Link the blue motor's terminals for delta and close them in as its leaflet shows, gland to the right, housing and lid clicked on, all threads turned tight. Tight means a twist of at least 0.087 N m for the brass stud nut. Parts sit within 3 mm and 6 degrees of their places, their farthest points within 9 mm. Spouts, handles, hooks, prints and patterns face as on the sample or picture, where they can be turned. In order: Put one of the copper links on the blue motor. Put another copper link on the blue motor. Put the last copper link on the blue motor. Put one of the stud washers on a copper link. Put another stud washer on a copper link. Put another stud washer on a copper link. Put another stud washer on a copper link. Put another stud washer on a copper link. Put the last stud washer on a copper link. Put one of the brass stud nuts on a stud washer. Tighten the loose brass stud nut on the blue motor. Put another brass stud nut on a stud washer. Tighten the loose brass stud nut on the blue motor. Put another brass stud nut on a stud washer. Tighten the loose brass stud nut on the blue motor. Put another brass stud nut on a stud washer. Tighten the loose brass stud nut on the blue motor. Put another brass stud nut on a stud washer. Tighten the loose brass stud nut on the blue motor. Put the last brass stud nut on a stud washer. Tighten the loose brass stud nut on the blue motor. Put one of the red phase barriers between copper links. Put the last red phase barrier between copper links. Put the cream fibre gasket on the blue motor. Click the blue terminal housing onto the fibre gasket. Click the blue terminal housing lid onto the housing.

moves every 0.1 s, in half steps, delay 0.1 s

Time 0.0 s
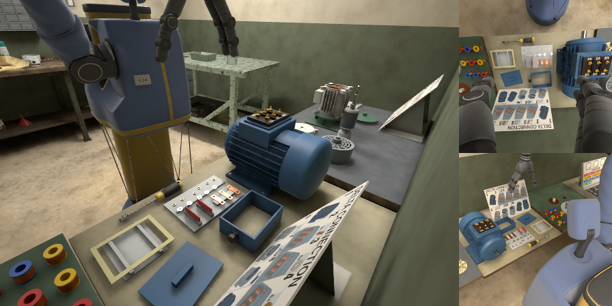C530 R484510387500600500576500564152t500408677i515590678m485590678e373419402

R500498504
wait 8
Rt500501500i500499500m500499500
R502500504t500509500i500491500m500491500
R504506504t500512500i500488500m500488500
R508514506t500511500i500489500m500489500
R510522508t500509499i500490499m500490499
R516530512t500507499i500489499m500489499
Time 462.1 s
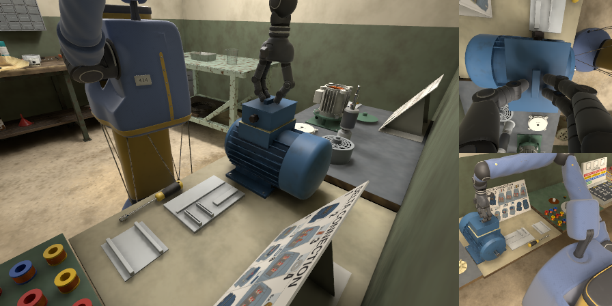C530 R537549436500600500426500567026t500475676i515523678m485523678e432442404

R500480502
R500466504
R498454506t500495500i500505500m500505500
R496436508t500487500i500513500m500513500e479452540
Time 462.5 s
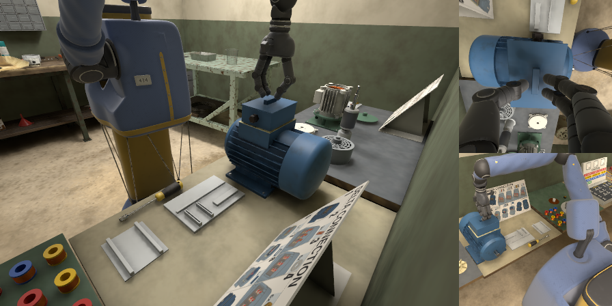C530 R537544436500600500426499568026t500475676i515523678m485523678e432441405

R490424512t500483500i500516500m500516500e471440552
R478410524i500513500m500513500e465444547
R468410532e463456535
R463422537t500498500
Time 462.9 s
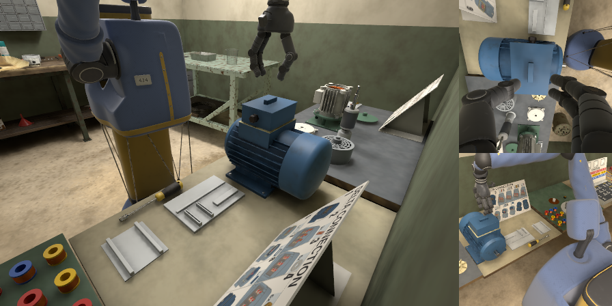C530 R534527439500600500426500567057t500459677i515539678m485539678e425429415

R461444539
R465474535
R472502528500500500500
R484514518
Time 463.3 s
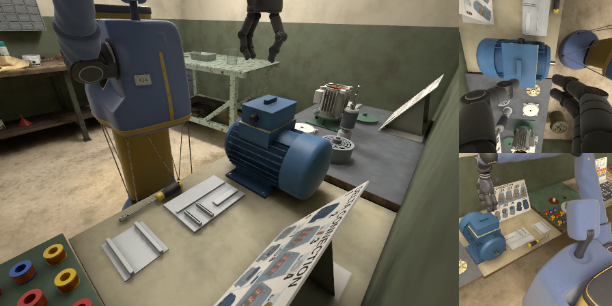C530 R526518446500600500426500567060t500458677i515540678m485540678e417423418

R494514508
R500508504
hold
R500498504
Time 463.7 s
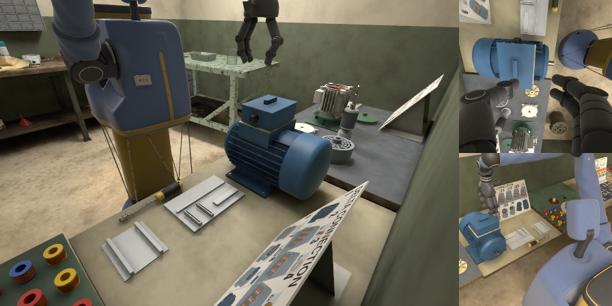C530 R524521447500600500426500568060t500458677i515541678m485540678e417424415

hold
hold
hold
hold
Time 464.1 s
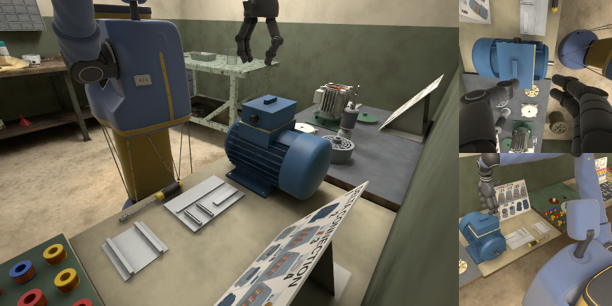C530 R524521447500600500426500567060t500458677i515541678m485540678e417424415

hold
hold
hold
hold
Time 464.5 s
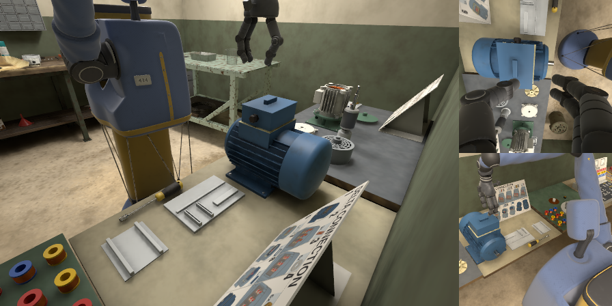C530 R524521447500600500426500567060t500458677i515541678m485540678e417424415

done
